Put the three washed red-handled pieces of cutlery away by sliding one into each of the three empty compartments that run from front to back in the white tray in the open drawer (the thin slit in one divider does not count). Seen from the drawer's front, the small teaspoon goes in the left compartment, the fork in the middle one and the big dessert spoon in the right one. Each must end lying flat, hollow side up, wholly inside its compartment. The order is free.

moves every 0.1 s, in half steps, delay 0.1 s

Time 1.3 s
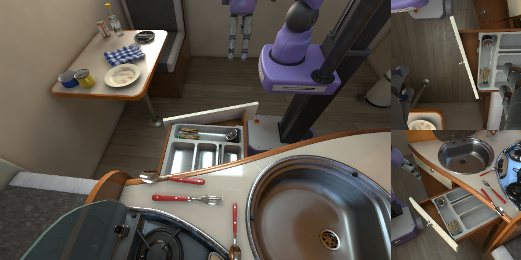C555 R528575384500600500488500401126t518426647i518574647m482574647r482426647e590496437

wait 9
R500500498
R494506488500500502500t500506500i500494500m500494500r500506500
R489512474500500506500t500512500i500489500m500489500r500511500
R480524453502500510500t500511500i500489500m500489500r500511500
R470532433502498512500t500509499i500490499m500490499r500510499
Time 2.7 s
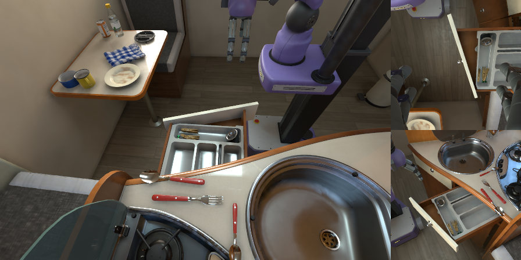C555 R526577380497600500488500401114t518435647i518565647m482565647r482435647e586496434

R463538421500498514500t500506500i500489500m500489500r500511500
R463542417499500518500t500505500i500489500m500489500r500511500
R465542415499500518500t500505500i500488500m500488500r500512500
R463542413499498518500t500507500i500489498m500489498r500511498
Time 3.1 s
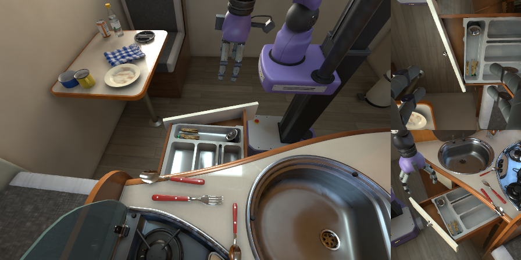C555 R518586363486599501488499401092t518444647i518552647m482552647r482448647e574501423

R461542413501498518500t500508500i500489493m500489493r500511493
R463540413501500518500t500508500i500488487m500488487r500512487
R463542415499500518500t500509497i500488486m500488486r500512486
R463542417499500518500t500509493i500489491m500489491r500511491
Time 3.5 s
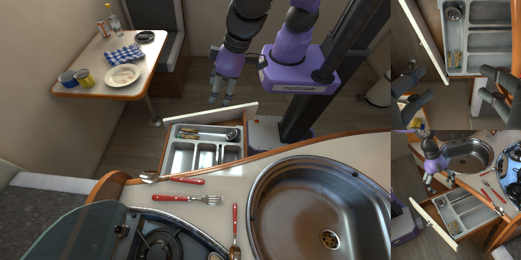C555 R509595344473596502489499401066t518453647i518535637m482535637r482465637e565510408

R463542415499498518500t500509490i500490496m500490496r500510496
R463542413499498518500t500511487i500491499m500491499r500509499
R461542415499500518500t500511491i500494500m500494500r500506500
R461540417499500518500t500508495i500495500m500495500r500505500
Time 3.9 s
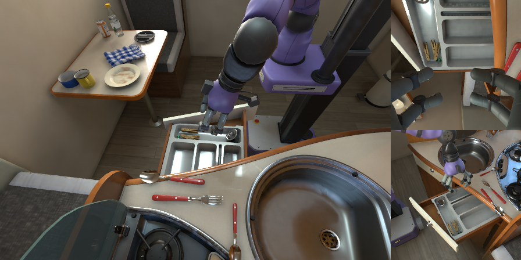C555 R500604325461592502490498401040t518468634i518524631m482524631r482476631e560523391

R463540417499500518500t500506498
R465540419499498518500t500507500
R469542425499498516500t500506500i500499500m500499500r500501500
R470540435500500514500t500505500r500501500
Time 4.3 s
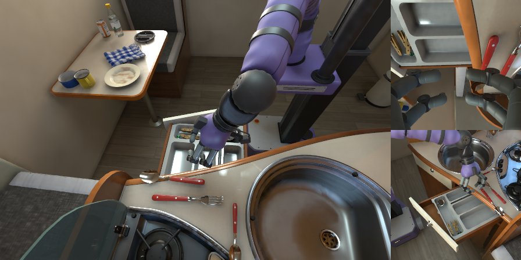C555 R492613306450587502491497400027t518477631i518520631m482520631r482480631e559542376

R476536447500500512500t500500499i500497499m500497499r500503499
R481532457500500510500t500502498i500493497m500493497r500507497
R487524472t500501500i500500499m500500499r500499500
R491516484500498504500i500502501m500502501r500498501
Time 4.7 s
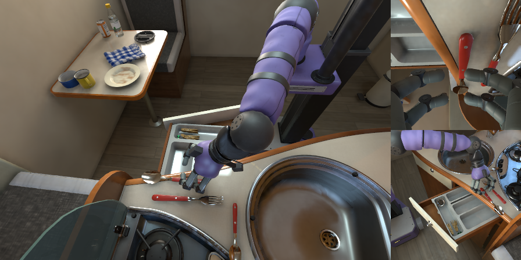C555 R487621295444583503490497401020t518480630i518516629m482516629r482484629e558559367

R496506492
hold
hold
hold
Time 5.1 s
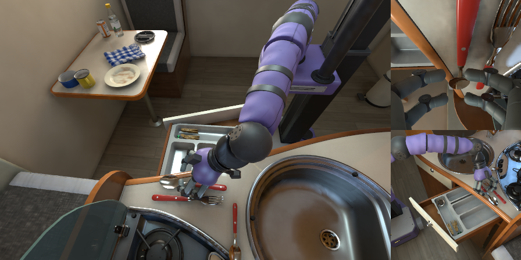C555 R486623294443582502491497400022t518480631i518519631m482519631r482481631e558562367

hold
R510498498498502498500
R524498493498502494500
R544498488496502488500
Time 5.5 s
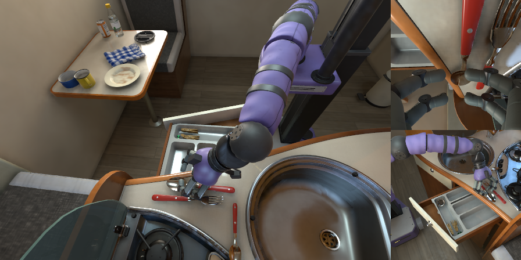C555 R487622294444583502490496401022t518480631i518519631m482519631r482481631e559561366

R561498484495502484500
R567496484495502484500
R565496484497502484500
R548498488496502486500
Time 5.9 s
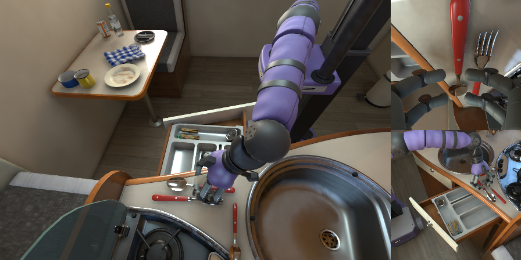C555 R501622290453588500488494401022t518480631i518519631m482519631r482481631e562557366

R532498491496502490500
R516498497
hold
hold
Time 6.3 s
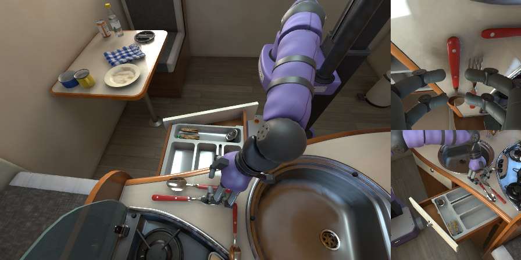C555 R507622288459591499487493401022t518480631i518519631m482519631r482481631e563557366

hold
R500506502
R498514500
R498522500
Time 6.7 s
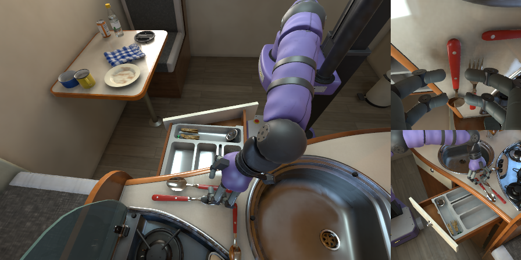C555 R507623288459591499487493401022t518480631i518519631m482519631r482481631e563557366

R498528500t500504500i500497500m500497500r500503500
R498524500t500506500i500495500m500495500r500505500
R498516500i500495500m500495500r500505500
R500508500t500503500i500495500m500495500r500505500
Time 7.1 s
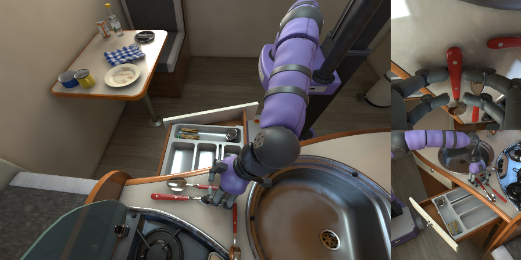C555 R506628288459591499487493401013t518486630i518515631m482515631r482485631e562559366

Rt500497501i500501500m500495500r500505500
R500508498i500501500m500495500r500505500
Rm500495500r500505500
Rm500495500r500505500
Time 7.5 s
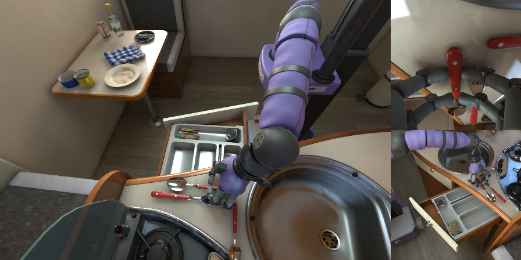C555 R506628288459591499487493401014t518485629i518515630m482509631r482491631e562559366

R502506500502500500500m500495500r500505500
Rt500505499i500491496m500492495r500507495
Rt500511495i500483490m500485488r500515488
Rt500515491i500478485m500480482r500520482
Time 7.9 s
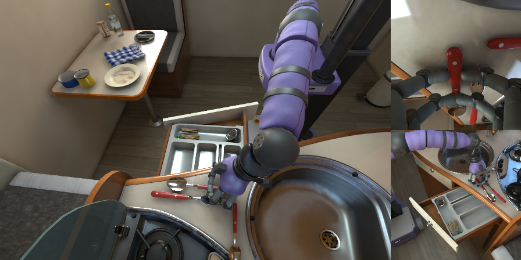C555 R506628288459591499487493401011t518486629i518513629m482506630r482494630e562560365

Rt500514492i500479486m500480484r500520484
Rt500515492i500477486m500479485r500521485
R500500500
R502490502500500502500
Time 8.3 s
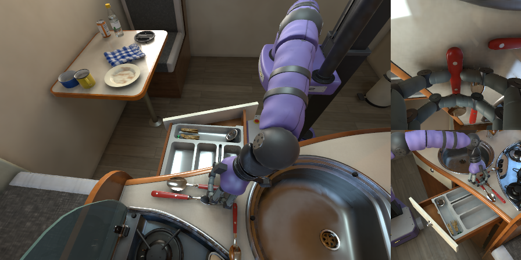C555 R506628288459591499487493401010t518487629i518513630m482505629r482495629e562559365

R502474506502500506500
R504456508504500508500t500512493i500481489m500484489r500516490
R504456508504500508500t500508496i500487493m500489494r500511494
R502464506502500506500t500507496i500489494m500491495r500509495
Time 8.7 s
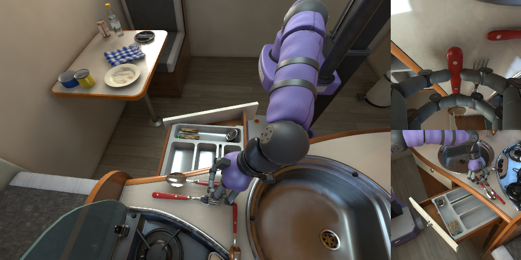C555 R507621290455589501487495401010t518487630i518513631m482505629r482495629e564554366

R500478504
R500490502500500502500
hold
hold
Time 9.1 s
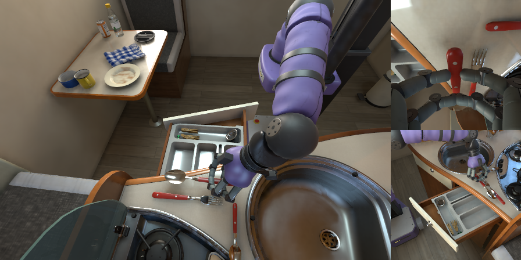C555 R507618290453588501487495401010t518487630i518513631m482505630r482495629e565552367

hold
R498498508502496500500
R495496518502490500500
R491494534502480500500
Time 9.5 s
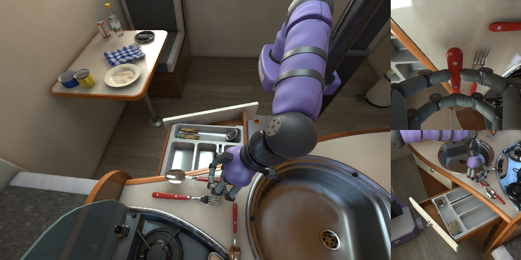C555 R506618292453588500491496400010t518487630i518513631m482505630r482495629e565549369

R488494548502472500500
R490492556504466500500t500508495i500488493m500489493r500510493
R490492558504464500500t500510494i500485492m500487492r500513492
R488492558504464500500t500507495i500489494m500490494r500509494
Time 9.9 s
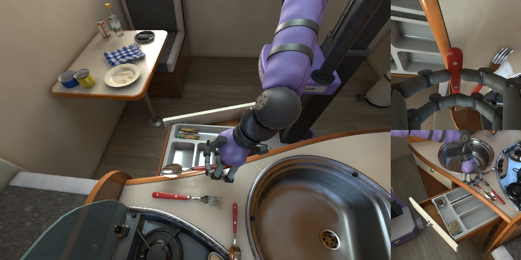C555 R504616303453588491515498401010t518487630i518513631m482505630r482495629e562532381

R484494559504464498500t500509495i500487493m500488493r500512493
R476500557504464498500t500510493i500484491m500486490r500514491
R464504557502464498500t500509494i500487492m500488492r500512492
R456506557502464498500t500510493i500484491m500486490r500514491
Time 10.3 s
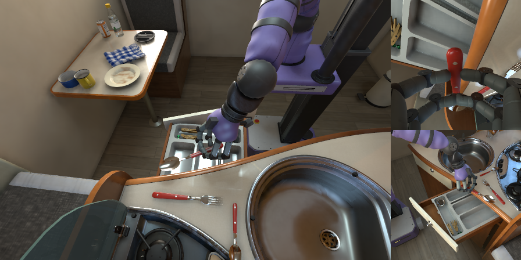C555 R499616315458589481542500409010t518487630i518513631m482505630r482495629e557523395

R452508558502466496500t500512492i500482489m500484488r500516489
R450510558502466496500t500511493i500483490m500485490r500515490
R450510556502464496500t501509494i500486492m500487492r500513492
R452510558502462498500t501507495i500489494m500490494r500509494
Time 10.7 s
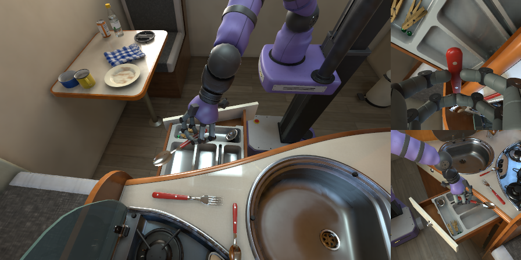C555 R488618328467590472565500424010t518487630i518513631m482505630r482495629e546522409

R452510556502464498500t500509495i500487493m500488493r500511493
R456512553502464496500t500507495i500489494m500490494r500509494
R460516547504464496500
R473522531506464496500
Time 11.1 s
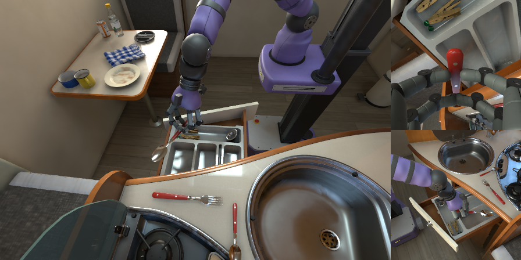C555 R479621339477591466583500444010t519487630i518513631m482505630r482495629e534527423

R488528514508464494500
R498532502510466494500t500508495i500488494m500489493r500511494
R502534498512468496500t500507496i500489495m500490494r500509495
R504536494512468496500
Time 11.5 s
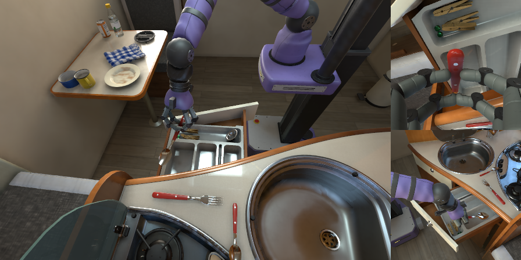C555 R478628341489594469595500467010t519487630i518513631m482505630r482495629e525537426

R504538492512468496500
R503540484512474498500
R501542474510482500500
R497548462506490500500
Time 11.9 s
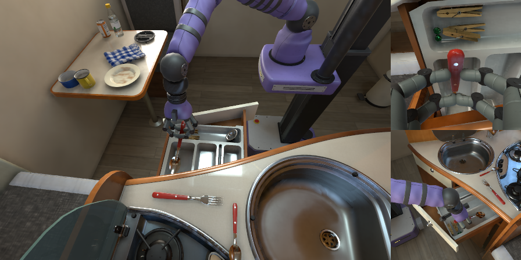C555 R478637337497597476599500487010t519487630i518513631m482505630r482495629e521547419

R494548456504496500500
R496542456504500500500
R497532458504502500500
R495524464
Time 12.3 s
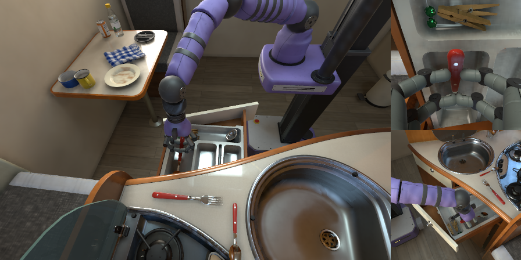C555 R477647328498598479599500488010t519487630i518513631m482505630r482495629e521558408

R495516468502500500500
R499508478
R498506486t500506497i500492496m500493496r500507496
R498502494t500502499i500497499m500497499r500503499
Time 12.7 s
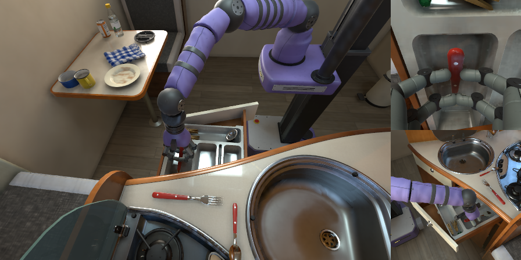C555 R476649323498598480599500488010t519487630i518513631m482505630r482495629e522564402

Rt500499500i500501500m500501500r500499500
Rt500499500i500501500
Rt500498499i500501499m500502499r500499499
Rt500495500i500505500m500508500r500492500
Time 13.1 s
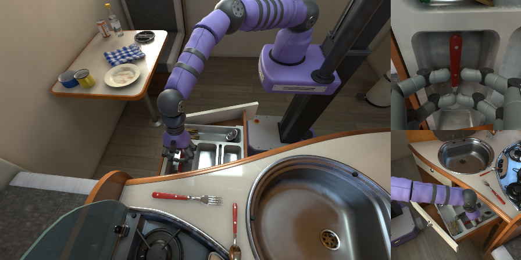C555 R476650323498598480599500488013t519486630i518514631m482507630r482493630e522564402

Rt500494500i500506499m500511500r500488500
Rt499497501i500504500m500510501r500490501
hold
hold
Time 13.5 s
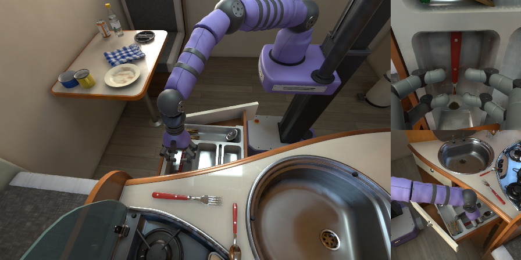C555 R476650323498598480599500488023t518481630i518519631m482518631r482482630e522564402

Rr500499500
Rr500499500
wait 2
R500488502t500501500i500499500m500499500r500501500
R502476506498500500500
R504458506494504502500
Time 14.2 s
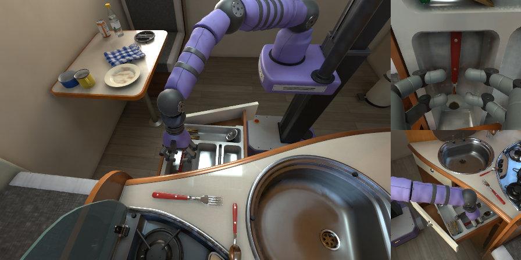C555 R476648323498598480599500488022t518481631i518519631m482519631r482481630e522562403

R502444506492510502500i500499500
R506440500490518502500
R506444494488526502500
R508444490488532502500
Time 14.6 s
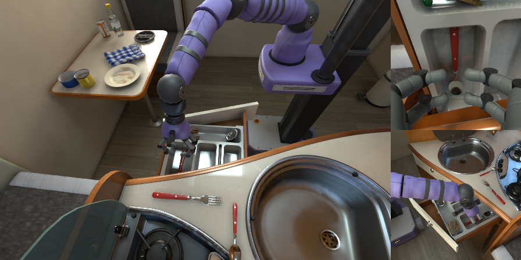C555 R477636323494596473598500478020t518482631i518518631m482518631r482482630e524551408

R508446490488534502500
R510446488488534504500
R508450486488534506500
R509458478488534506500
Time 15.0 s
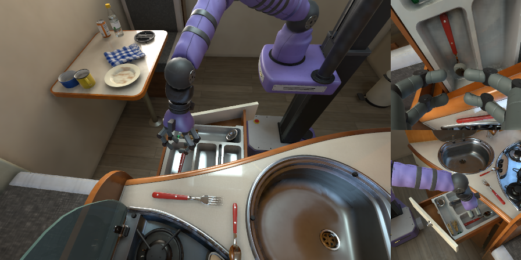C555 R479625321484593467589499454020t518482631i518518631m482518631r482482630e530539410

R507470470488534506500
R507482460490534508500
R506488452490534510500
R506490448490534512500
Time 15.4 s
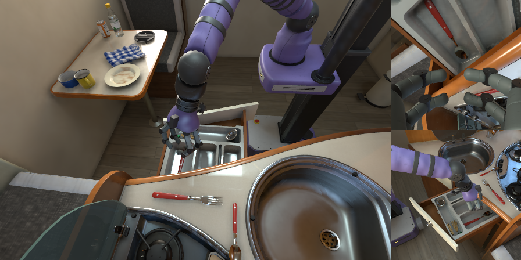C555 R480619313470589466574498432020t518482631i518518631m482518631r482482630e538534402

R506492448490534512500
R506494448490534512500
R506494450492534512500
R508494450492534514500
